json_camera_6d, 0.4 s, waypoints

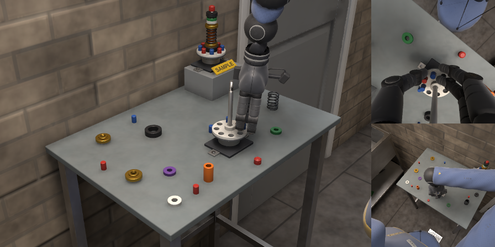R 161 -6 1236, -4 82 57, -22 55 -81, 21, tips 0 -24 176, 15 22 178, -15 18 176. Camera 686, -1 -87 -50
{"arm": {"position": [0.161, -0.006, 1.236], "rotation": [0.974, 0.161, -0.158, -0.221, 0.546, -0.808], "gripper": 0.021, "thumb": [0.000, -0.024, 0.176], "index": [0.015, 0.022, 0.178], "middle": [-0.015, 0.018, 0.176]}}

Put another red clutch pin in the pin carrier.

{"arm": {"position": [0.148, -0.085, 1.170], "rotation": [0.961, 0.186, -0.205, -0.275, 0.543, -0.794], "gripper": 0.024, "thumb": [0.000, -0.024, 0.176], "index": [0.015, 0.023, 0.178], "middle": [-0.015, 0.023, 0.178]}}
